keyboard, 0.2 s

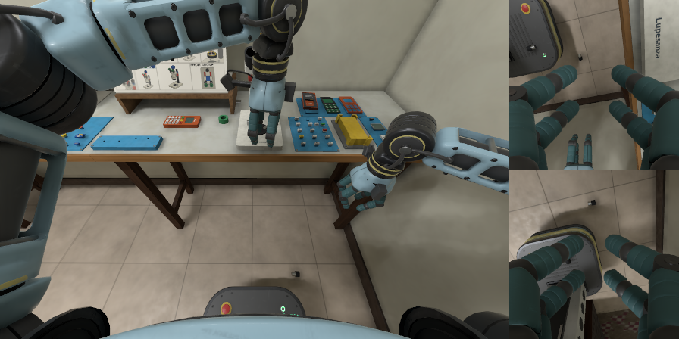R 269 411 234, 0 100 0, 98 0 -21, 18, tips 18 -17 131, 19 17 131, -19 17 131, -19 -17 131. L 23 256 322, -2 100 1, 22 0 97, 28, tips 19 22 131, 19 -22 131, -19 -22 131, -19 23 131. Base. Head 0 50. Camera 1184, 0 77 64, 100 0 0

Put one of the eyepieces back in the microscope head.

R> f18 s1 L> f19
